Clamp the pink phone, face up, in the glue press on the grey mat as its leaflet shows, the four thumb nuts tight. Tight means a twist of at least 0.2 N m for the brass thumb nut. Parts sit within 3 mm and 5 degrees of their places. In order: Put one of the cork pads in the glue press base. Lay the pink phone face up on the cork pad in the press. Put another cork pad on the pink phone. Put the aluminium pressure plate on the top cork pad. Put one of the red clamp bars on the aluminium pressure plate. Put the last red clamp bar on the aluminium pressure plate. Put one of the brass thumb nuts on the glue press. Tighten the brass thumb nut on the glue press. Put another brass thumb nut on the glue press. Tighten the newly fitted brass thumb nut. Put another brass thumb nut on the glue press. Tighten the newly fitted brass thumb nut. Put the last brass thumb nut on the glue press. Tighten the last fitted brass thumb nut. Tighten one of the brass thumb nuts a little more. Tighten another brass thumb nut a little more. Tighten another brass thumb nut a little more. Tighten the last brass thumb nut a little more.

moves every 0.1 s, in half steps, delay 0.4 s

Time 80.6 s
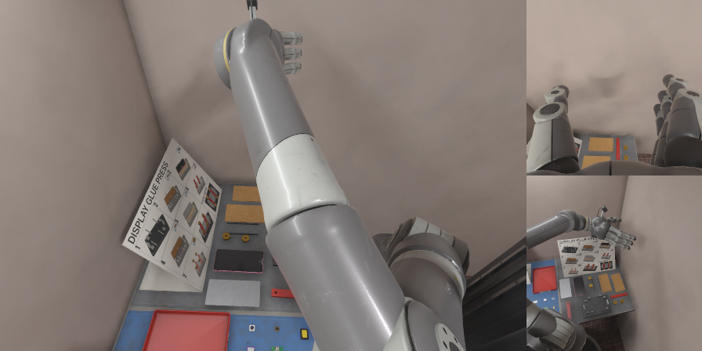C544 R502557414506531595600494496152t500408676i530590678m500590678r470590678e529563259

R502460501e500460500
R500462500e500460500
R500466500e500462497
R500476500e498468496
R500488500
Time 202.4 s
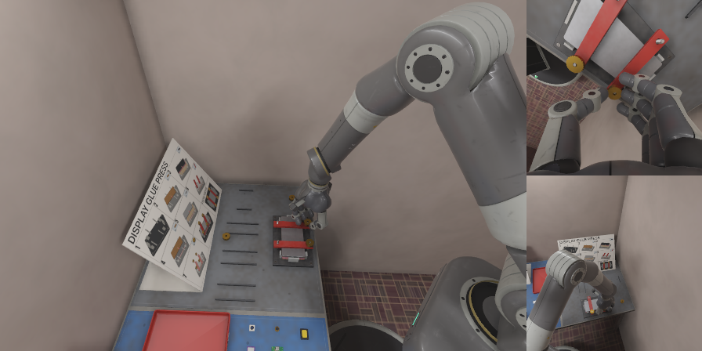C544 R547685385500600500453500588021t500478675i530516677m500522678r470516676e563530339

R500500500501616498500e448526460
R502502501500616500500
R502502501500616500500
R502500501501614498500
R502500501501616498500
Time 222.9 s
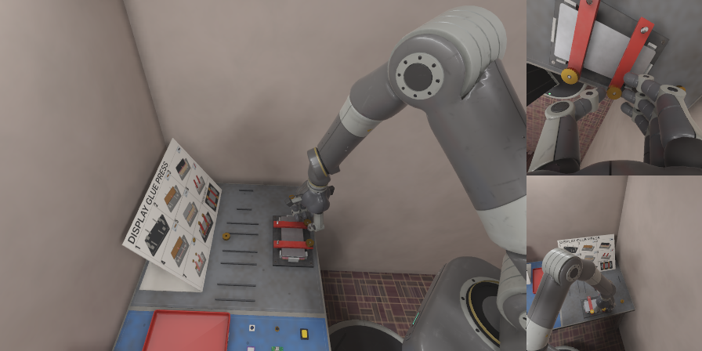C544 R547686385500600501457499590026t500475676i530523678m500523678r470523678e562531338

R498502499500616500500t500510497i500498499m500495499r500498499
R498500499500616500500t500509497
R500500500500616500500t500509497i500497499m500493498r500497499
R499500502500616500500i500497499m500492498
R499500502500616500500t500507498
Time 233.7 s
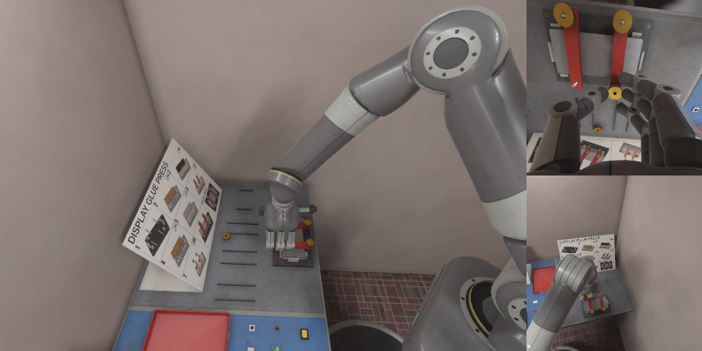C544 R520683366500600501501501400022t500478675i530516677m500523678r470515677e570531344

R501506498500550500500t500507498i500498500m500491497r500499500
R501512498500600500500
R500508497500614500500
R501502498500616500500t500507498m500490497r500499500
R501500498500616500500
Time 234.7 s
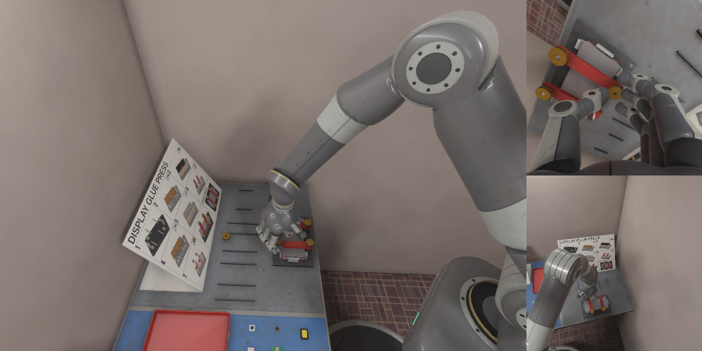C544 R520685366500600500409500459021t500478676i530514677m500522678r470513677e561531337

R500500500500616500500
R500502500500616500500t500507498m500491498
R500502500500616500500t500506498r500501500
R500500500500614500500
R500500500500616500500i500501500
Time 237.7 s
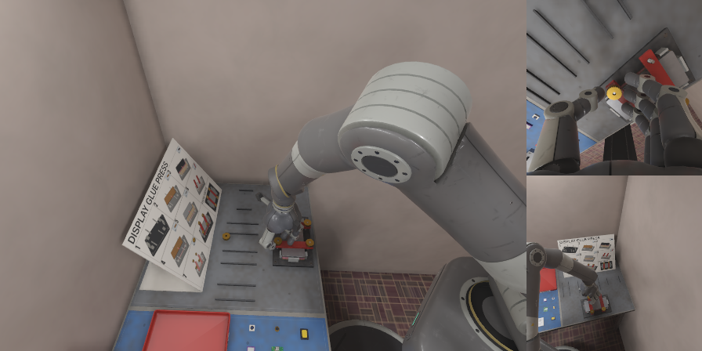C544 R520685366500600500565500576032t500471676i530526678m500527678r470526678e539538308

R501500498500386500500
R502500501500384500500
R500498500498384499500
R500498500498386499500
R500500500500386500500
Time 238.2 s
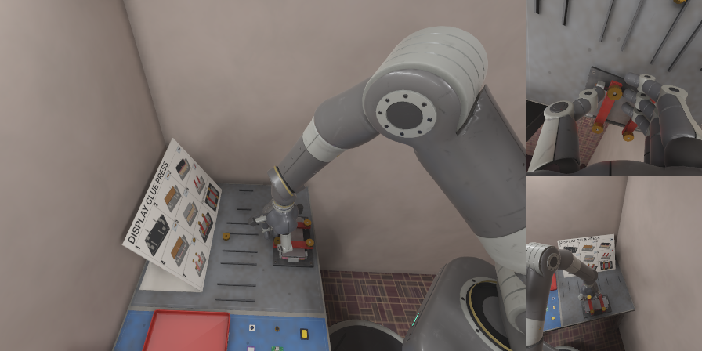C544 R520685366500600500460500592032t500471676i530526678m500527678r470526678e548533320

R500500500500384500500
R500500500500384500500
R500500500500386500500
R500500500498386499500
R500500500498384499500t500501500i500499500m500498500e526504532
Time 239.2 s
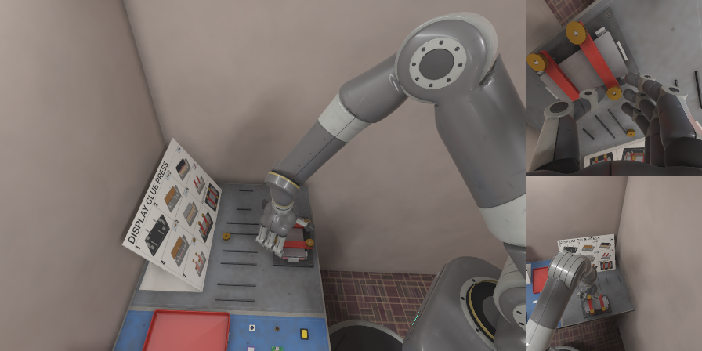C544 R520685366501600500454501411031t500472676i530525678m500526678r470526678e564531340

R498500499t500504498i500499499m500496498r500499499
Rt500509497i500498499m500494498r500498499
R500500500500532500500t500510497i500497499m500494498r500496499
R500500500500580500500i500497499
R498500499500608500500m500493498
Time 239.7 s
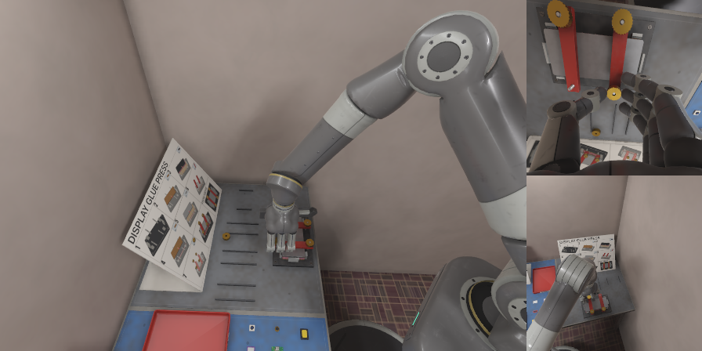C544 R520685366500600500502500400024t500475676i530520678m500522679r470521678e569532346

R498500499500616500500m500492498
R498500499500616500500i500499500e467496462
R498500499500616500500
R497500500500616500500m500491498
R499500502500616500500
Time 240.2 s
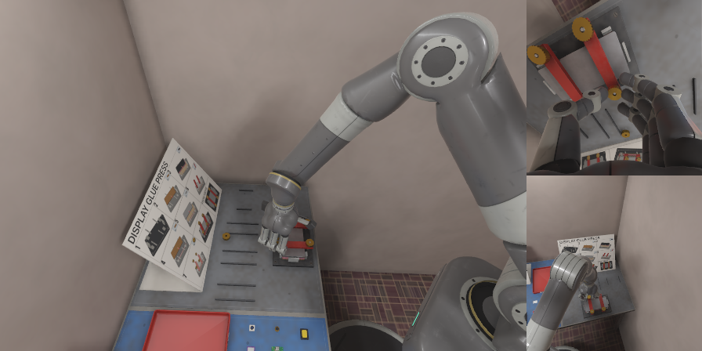C544 R520685366500600500443500418022t500477675i530517677m500522678r470518677e565532342

R499500502500616500500
R499500502500616500500
R499500502500616500500
R500500500500616500500
R500502500500616500500e464510455
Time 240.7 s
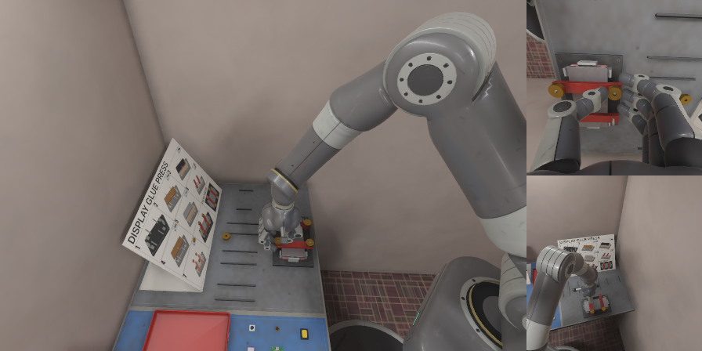C544 R520685366500600500401500516021t500477675i530516677m500522679r470518677e557531332

R502502501500616500500
R502500501500616500500
R502502501500616500500
R502502501501614498500
R500500500501614498500
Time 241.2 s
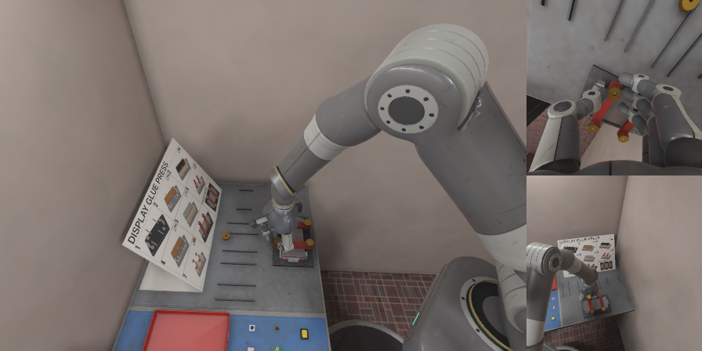C544 R520685366500600499472500596021t500477675i530516677m500522679r470518677e549533322

R503502500500616500500
R503502500500616500500
R501500498500616500500
R501502498500616500500
R501502498500614500500
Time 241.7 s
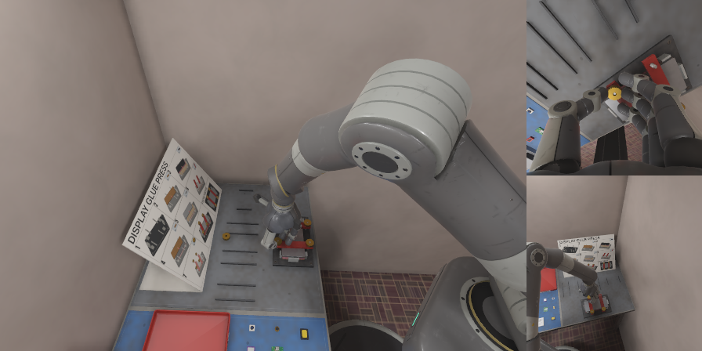C544 R520685366500600500574500567021t500477675i530516677m500522679r470518677e539538309

R501502498500612500500
R501502498500610500500t500504499m500495499
R501502498500610500500t500499500m500499500
R501502498498568499500t500498500i500502500m500502500r500502500e482534471
R500502497498478499500t500497500i500503500m500503500r500503500
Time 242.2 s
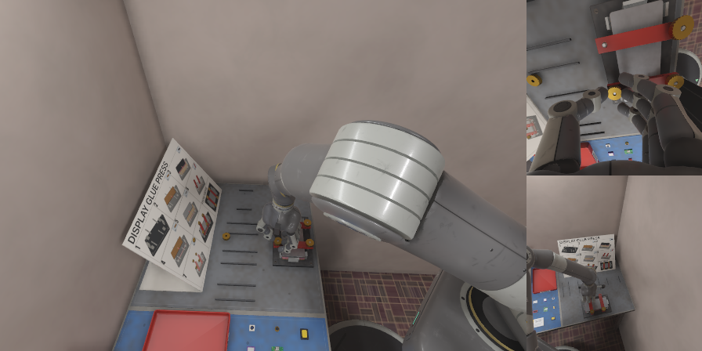C544 R520685366499600501593501463021t500477675i530516677m500522679r470518677e531547296

R500502500500412500500t500497500i500505500m500504500r500505500
R502500501500390500500m500504500
R502498501500386500500i500505501
R498498499500386500500i500505501m500501499r500503501
R500498500500386500500t500499500r500503501
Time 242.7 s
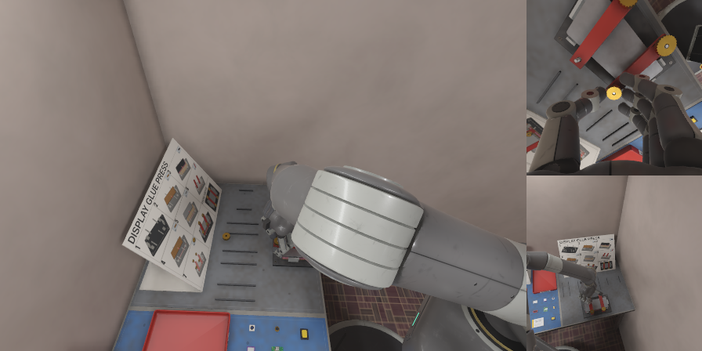C544 R520686366500600500571500430026t500474676i530518677m500524679r470520677e526554289

R502498501500384500500i500503501m500499499
R500500500500384500500
R500500500500384500500
R500500500500384500500i500501500
R500498500498384499500
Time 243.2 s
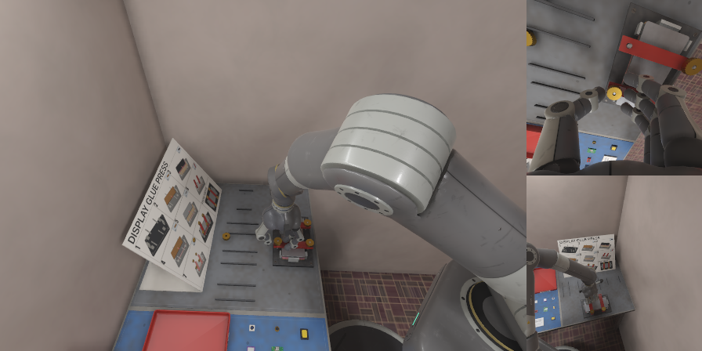C544 R520686366500600500595500531031t500472676i530524678m500527678r470524677e534543301

R500498500498384499500
R500500500499384502500
R500500500499384502500
R502500501500386500500
R500500500500386500500
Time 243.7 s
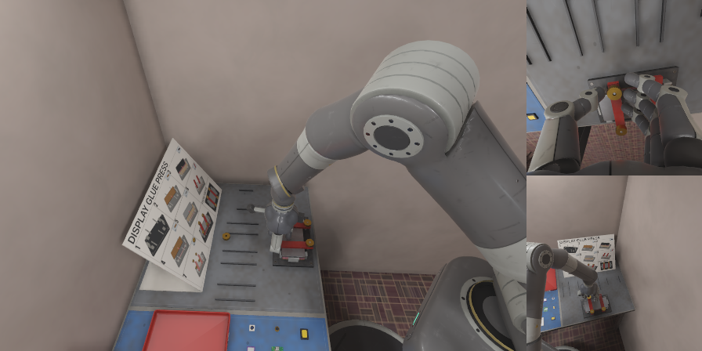C544 R520686366500600500512500599031t500472676i530526678m500526678r470525678e543535315

R501500498498384499500e526496532
R502500501500384500500
R500500500500386500500
R500498500500386500500
R500500500500384500500
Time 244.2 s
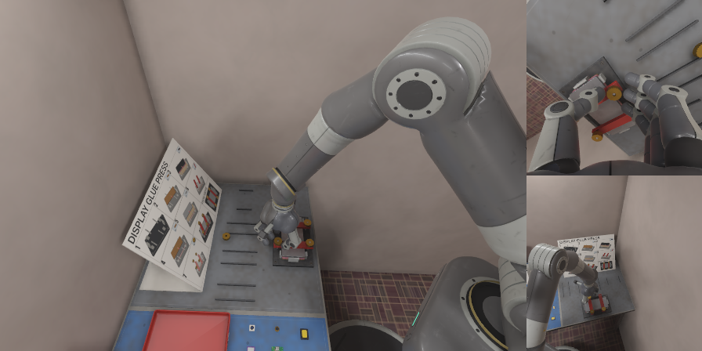C544 R520686366500600500416500554031t500472676i530526678m500526678r470525678e552532327

R500500500500384500500
R500500500500384500500
R500500500500386500500t500505500i500495500m500495500r500496501
R500500500500386500500
R500500500500400500500t500505500i500495500m500495500r500496500e520506523
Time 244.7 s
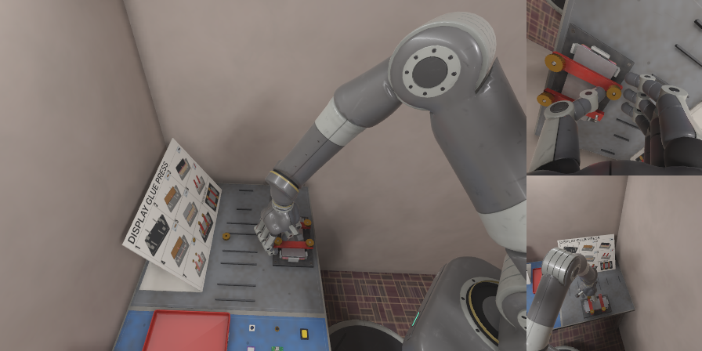C544 R520686366500600500415500447031t500472676i530526678m500526678r470525678e560531336

R501500498500444500500t500501500i500495500m500495500r500495500
R501500498500484500500t500503499i500499499m500498499r500498499
Rt500507498i500498499m500497499r500497499
Rt500511496i500498498m500496498r500497498
R500500500500516500500t500510497i500498499m500495498
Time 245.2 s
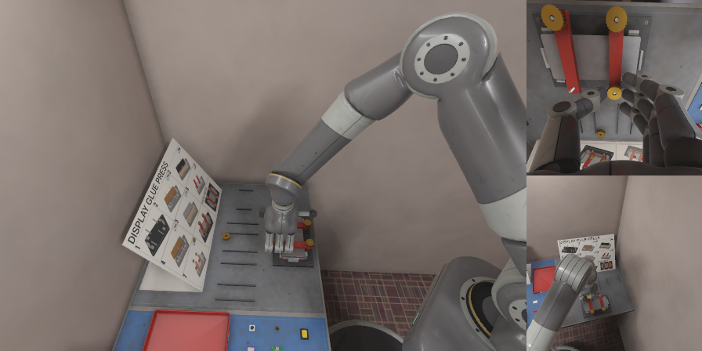C544 R520686366500600500499500400024t500475676i530521678m500523678r470521678e567532345

R501500498498560499500i500497499m500493498r500497499
R500500497498600499500i500498500
R500500497500616500500m500492498
R500500497500618500500
R500500497500618500500
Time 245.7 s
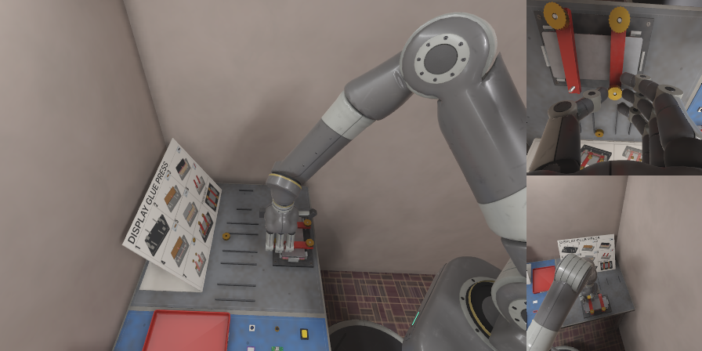C544 R520686366500600500491500400022t500478675i530518676m500523678r470517676e568532345

R498500499500618500500i500499500
R498500499500618500500
R498498499500618500500
R498500499500618500500
R497500500500618500500e465504458
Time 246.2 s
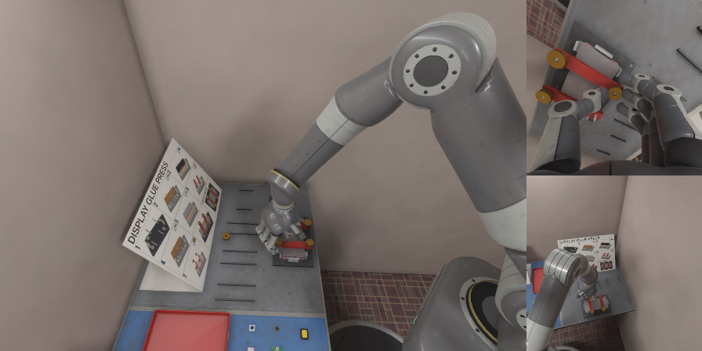C544 R520686366500600500407500462022t500478675i530516676m500523678r470515676e561531337

R497500500500616500500
R497500500500616500500
R499500502500616500500t500509497r500499500
R499500502501616498500m500491497
R499500502501614498500
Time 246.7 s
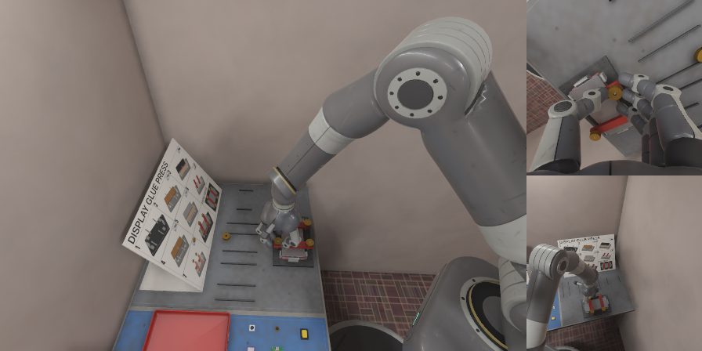C544 R520686366500600499427500568022t500478676i530515676m500523678r470515676e553532327

R500500503500616500500
R502500501502616501500
R502500501501616498500
R502498501501616498500
R502500501500616500500
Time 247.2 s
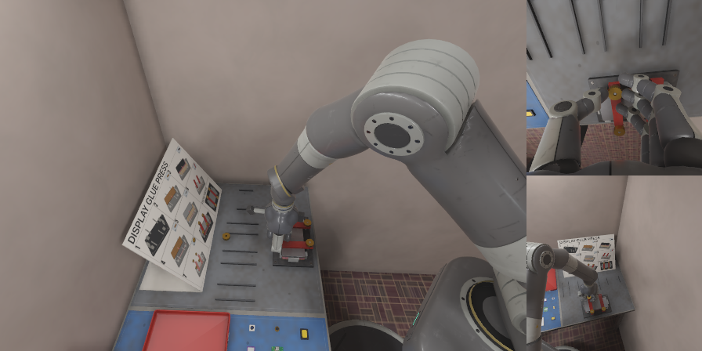C544 R520686366500600499529501596022t500478676i530515676m500523678r470515676e544535316

R502500501500616500500
R502500501500616500500e466542446
R503500500501612498500
R503500500501610498500t500506498m500494498
R503500500500610500500t500502500m500498500
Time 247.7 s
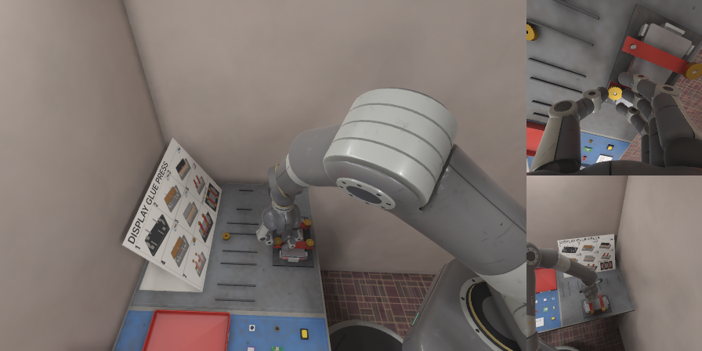C544 R520686366499600500599501515022t500478676i530515676m500523678r470515676e535542303

R503500500500596500500t500499500i500501500m500501500r500501500
R501500498500516500500t500498500i500503500m500502500r500503500
R501500498500430500500t500497499i500504500m500503499r500504500
R503500500500394500500t500496499i500505500m500504499r500505500
R503500500500388500500m500502500
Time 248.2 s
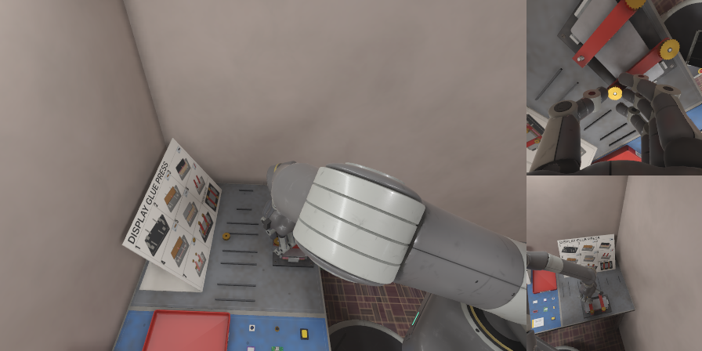C544 R520686366500600501561501421023t500477676i530515676m500524679r470515676e527554290

R500500500500388500500t500498500
R500498500500386500500i500503500r500503500
R500498500500384500500i500504501m500499500r500504501
R500498500500384500500r500505502
R500500500500384500500i500503502m500499500
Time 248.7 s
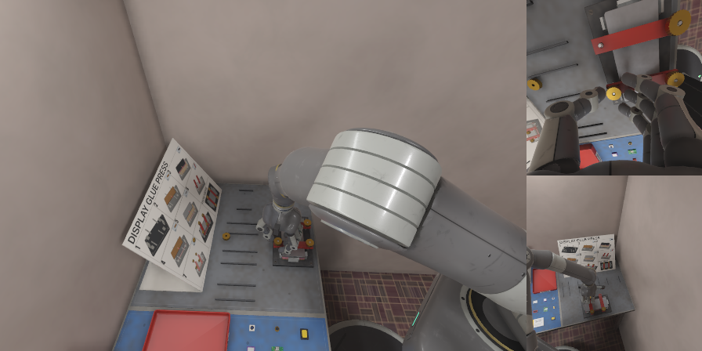C544 R520686366500600501598501478031t500473675i530521676m500528678r470520676e530548295

R500500500500384500500i500502501
R500498500500384500500
R500498500500384500500r500501500
R500500500498384499500
R500500500498384499500
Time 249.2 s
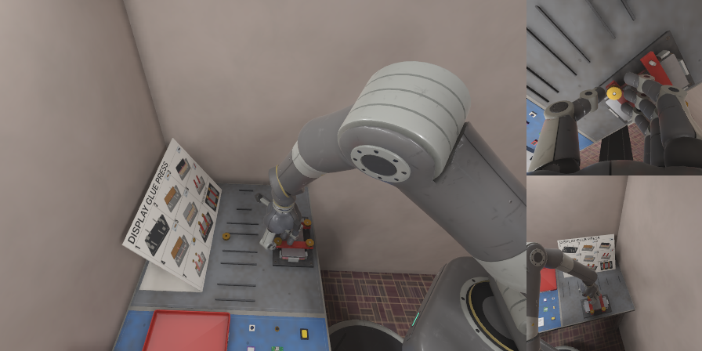C544 R520686366499600500562500579031t500472675i530525678m500527678r470525678e539538309

R502500501500386500500
R502500501500386500500
R500500500500384500500
R500500500498384499500e526496532
R500500500498386499500
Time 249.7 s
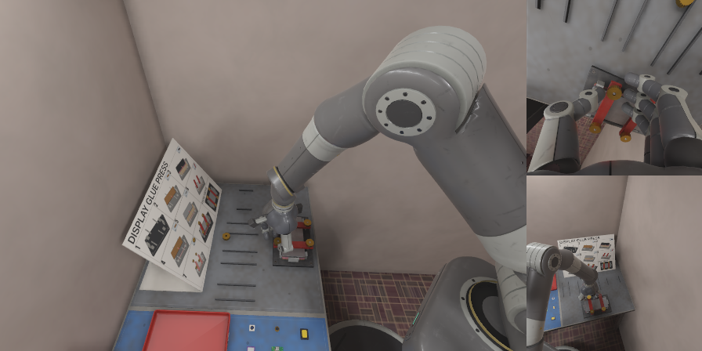C544 R520686366500600500455500589031t500472675i530526678m500526678r470526678e548533321

R500500500500386500500
R500500500499384502500
R500500500500384500500
R500500500500384500500
R501500498500386500500t500501501i500497500m500497500r500497500
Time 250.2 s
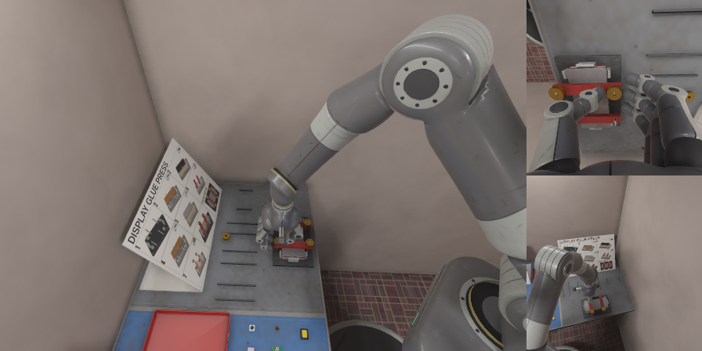C544 R520686366501600500400501499031t500472675i530526678m500526678r470526678e556532331

R502500501500386500500t500504501i500495500m500495500r500495500e525504530
R500500500500388500500t500504500i500495500m500495500r500495500
R498500499500424500500t500505500i500495500m500495500r500495500
R502500501500472500500t500502500i500499500m500499500r500499500
Rt500505498i500499499m500497499r500499499
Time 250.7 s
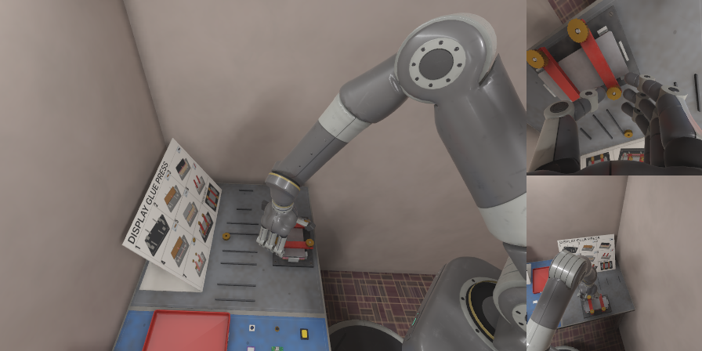C544 R520686366500600500458501409029t500473676i530525678m500525678r470525678e564532341

R500500500t500508497i500498499m500495498r500498499
R500500500500504500500t500509497i500497499m500494498r500497499
R501500498498540499500t500509497i500496499m500493498r500496499
R501498498498588499500
R500498497500612500500m500492497
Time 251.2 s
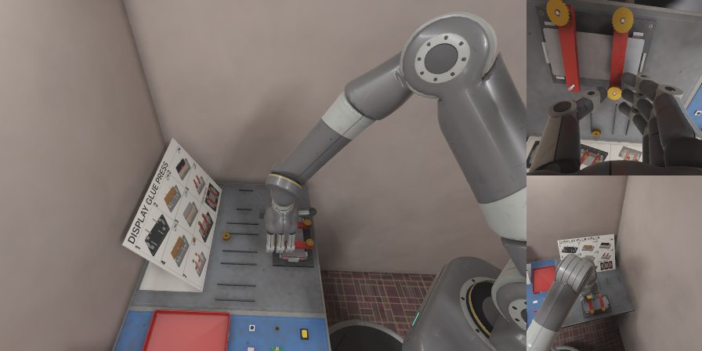C544 R520686366500600501502501400023t500476676i530520678m500523679r470520678e568533345

R500500497500616500500
R500500497500618500500i500499500
R498498499500618500500m500492498
R498498499500616500500e468498460
R498498499500616500500
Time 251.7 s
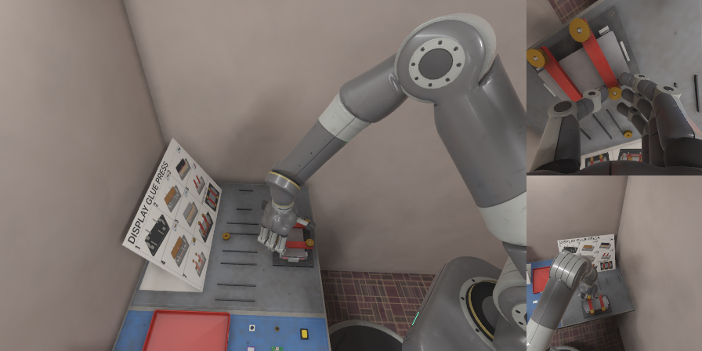C544 R520686366500600500440500420021t500478675i530516677m500523678r470516677e564532341

R498498499500616500500r500499500
R500498500500616500500t500508497
R499498502500616500500
R499500502501616498500m500491497
R499500502501616498500
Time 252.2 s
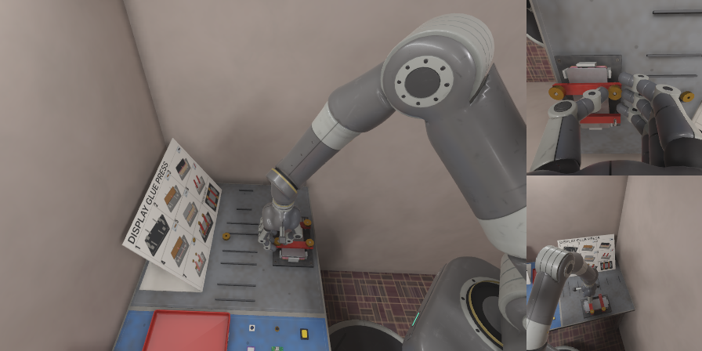C544 R520686366500600499402500520021t500478675i530515677m500523679r470516677e556531332

R499498502502616501500
R500498500502616501500
R502498501500614500500e464518449
R502498501501616498500
R500500500501616498500t500508498
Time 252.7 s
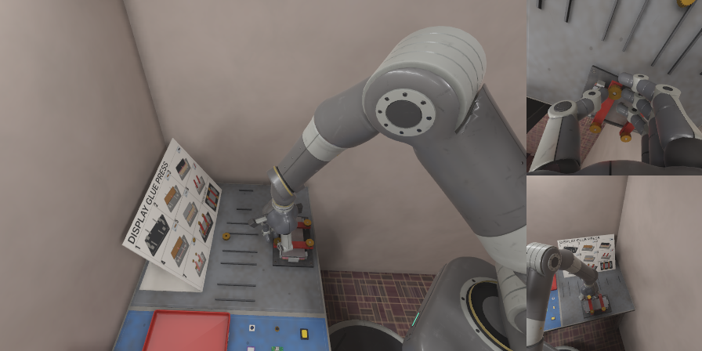C544 R520686366500600499476501597021t500478675i530515677m500522679r470515676e548533321

R502500501500616500500
R502500501500616500500
R502500501501616498500i500499500m500491497
R502500501501614498500t500508497
R503500500501612498500r500499500
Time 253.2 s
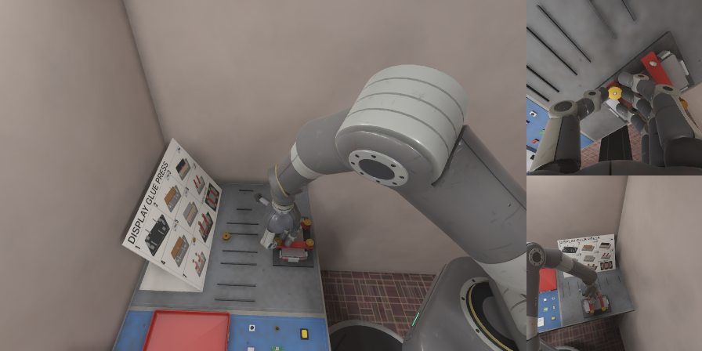C544 R520685366500600500577500563021t500478675i530515677m500522679r470515676e538539308

R503500500500612500500t500507498
R503500500500612500500t500503499m500496499
R503500500500608500500t500499500i500501500m500501500r500501500
R501500498500550500500t500498500i500502500m500502500r500503500
R501500498500460500500t500497500i500504500m500503500r500504500
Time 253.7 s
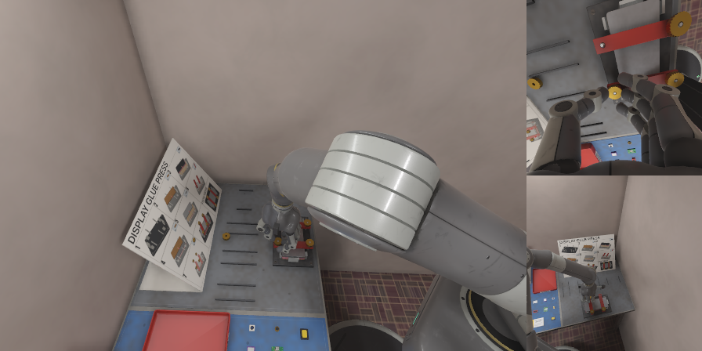C544 R520685366500600500591500459020t500479676i530514677m500522679r470515676e530548295

R503500500501404498500t500496500i500505500m500504500r500505500
R500500500500390500500t500495500i500508501r500507501
R498500499498386499500t500495500i500507501m500501500r500507501
R500500500500384500500t500498500i500506501
R500500500500384500500r500504501
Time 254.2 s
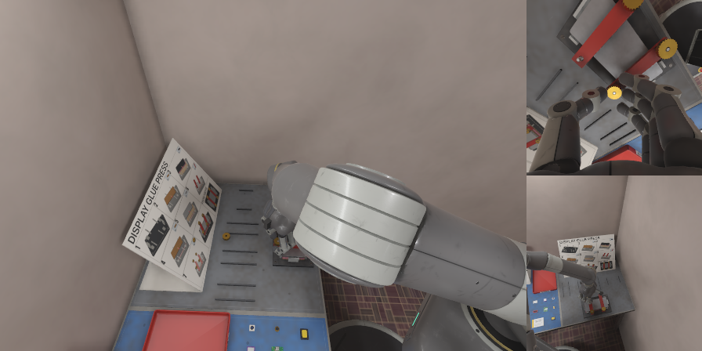C544 R520685366500600501574500433026t500476676i530517677m500525679r470517676e527554289

R500498500500386500500
R500498500500384500500
R502498501500384500500m500499499
R500500500500384500500
R500500500500384500500
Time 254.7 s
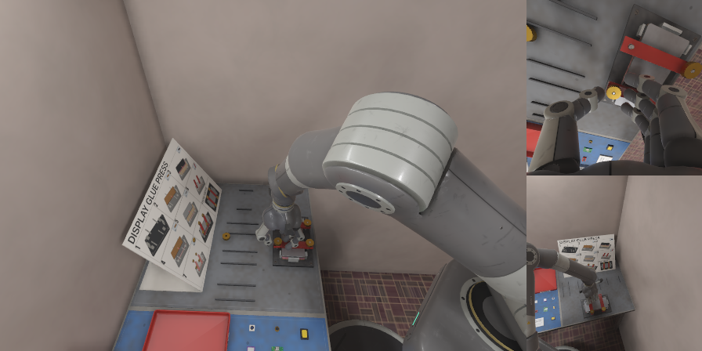C544 R520685366500600501593500536032t500471676i530525678m500527679r470525678e534542302

R500498500498384499500
R500498500498384499500e529488540
R500500500499386502500
R500500500499386502500
R502500501500384500500t500505500i500496500m500496500r500495500
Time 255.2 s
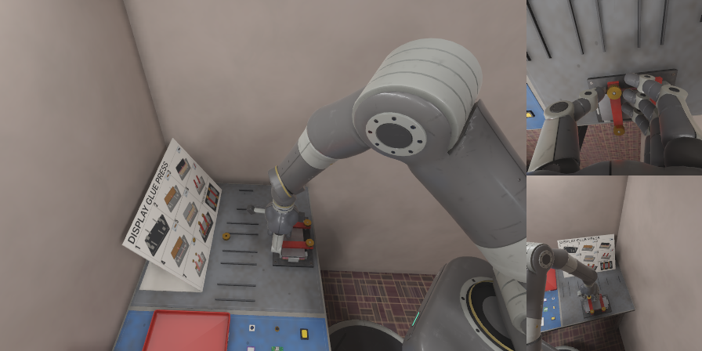C544 R520685366500600501508499600031t500471676i530525678m500526678r470526678e544535315

R500500500500384500500
R500500500500384500500t500505500i500496500m500496500r500495500
R502500501500386500500t500505500i500496500m500496500r500495500
R500500500498432499500t500502499i500501500m500499500r500499500
R500500500498524499500t500504498i500499499m500498499r500499499
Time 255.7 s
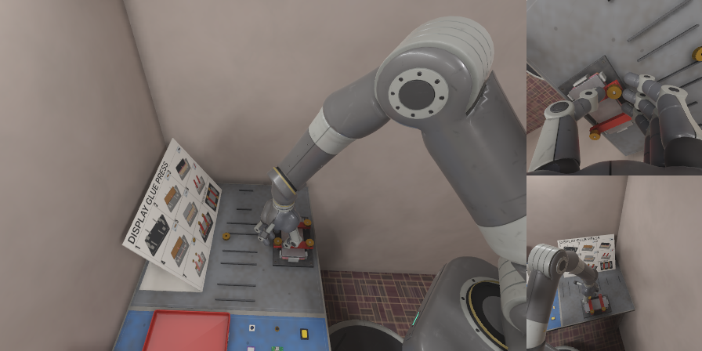C544 R520685366500600500413500550028t500473676i530524678m500524678r470524678e553532326

R500500497500592500500t500507497i500498499m500495498r500498499e471502465
R500500497500616500500t500508497i500497499r500497499
R500500500500618500500i500497499m500494498
R499500502500618500500t500507498r500498499
R500500500500616500500i500498500m500493498
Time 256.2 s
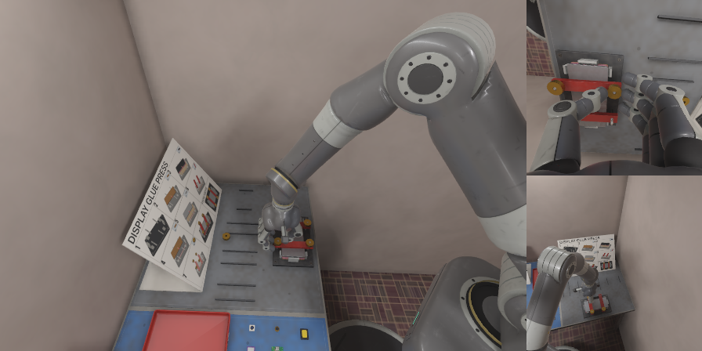C544 R520685366500600499401500511022t500477675i530521677m500523678r470519678e557531333

R500500500501616498500
R499500502501616498500
R499500502502616501500r500499500
R502500501502616501500t500505498r500500501
R502500501500616500500t500503500i500501501m500494499r500501501
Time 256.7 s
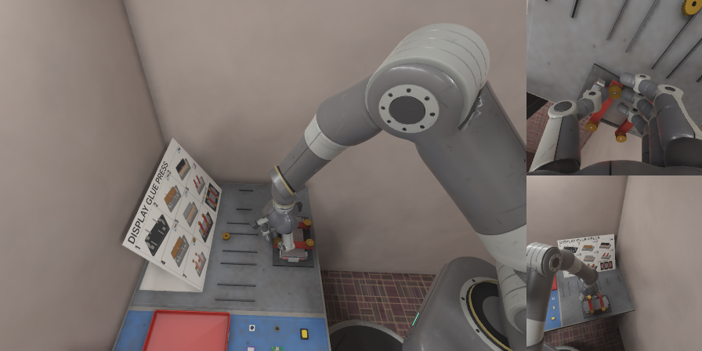C544 R520685366500600499468501595020t500479675i530517676m500522678r470516676e549533322

R502502501500616500500t500502500i500502501m500495499r500502501e462530445
R500502500501616498500
R500502500501614498500
R500502500500614500500
R500502500500616500500
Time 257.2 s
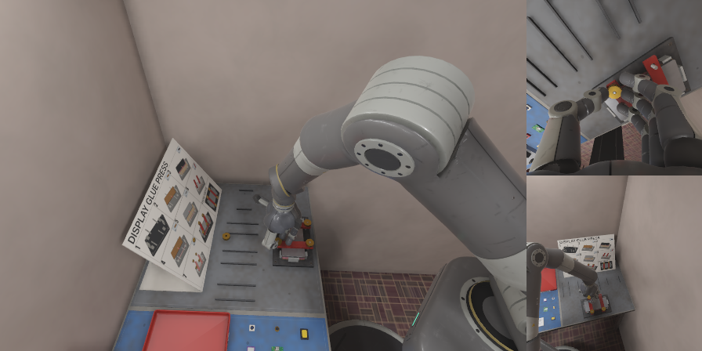C544 R520685366499600500571501570020t500478675i530517677m500522678r470517677e540537310

R502502501500614500500
R501502498500610500500
R501502498498610499500
R502502501498596499500
R500502500501554498500t500504499r500499500
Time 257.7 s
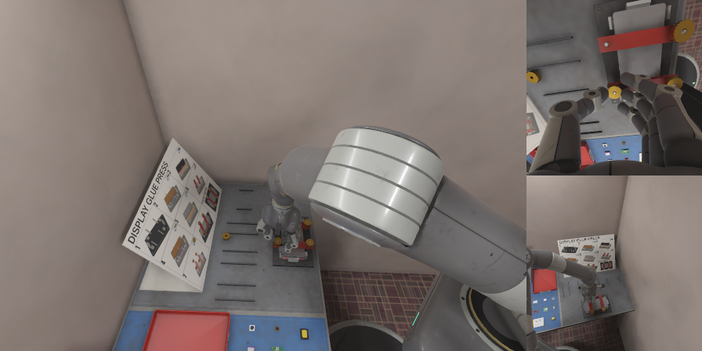C544 R520685366500600500594500467020t500478676i530518677m500522678r470518677e530547295

Rm500495498
hold
Ri500499500
R499494502t500502499m500496499
R489474501500492500500t500501500i500499500m500499500
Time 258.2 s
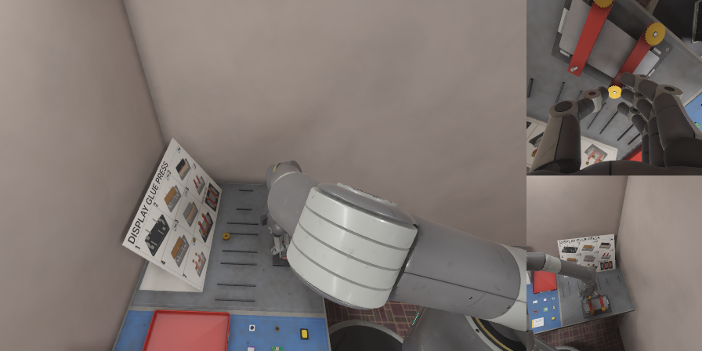C544 R520685366501600501544500410020t500478676i530519677m500522678r470517677e525558286

R467458507499476502500t500498500i500502500m500501500r500501500
R428464518497446500500t500492500i500508500m500508500r500508500
R395480528498422499500t500490500i500510500m500508500r500511500
R379490533500414500500
R378494530500412500500r500506501
